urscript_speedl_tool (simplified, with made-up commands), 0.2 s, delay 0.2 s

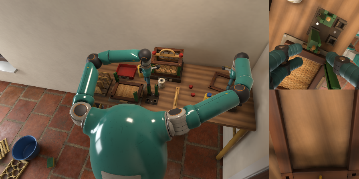R 517 1068 754, 0 100 -1, 52 0 85, 126, tips 0 -101 126, 12 102 129, -12 102 129. L -36 946 729, -1 100 -1, 12 -1 -99, 34, tips 0 26 146, 12 -25 146, -12 -24 147. Base. Camera 1106, -10 81 58, 99 13 0

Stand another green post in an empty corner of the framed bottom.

right: speedl(in_tool([0.000, 0.000, 0.000, 0.00, 0.00, 0.00]), a=5)
right: rq_move(0)
right: set_thumb([0.000, 0.000, 0.000])
right: set_index([0.000, 0.000, 0.000])
right: set_middle([0.000, 0.000, 0.000])
left: speedl(in_tool([0.001, 0.003, 0.021, 0.00, 0.00, 0.00]), a=5)
left: rq_move(192)
left: set_thumb([0.000, -0.017, 0.002])
left: set_index([0.000, 0.016, -0.001])
left: set_middle([0.000, 0.012, 0.003])
set_base([0.000, 0.000, 0.00])
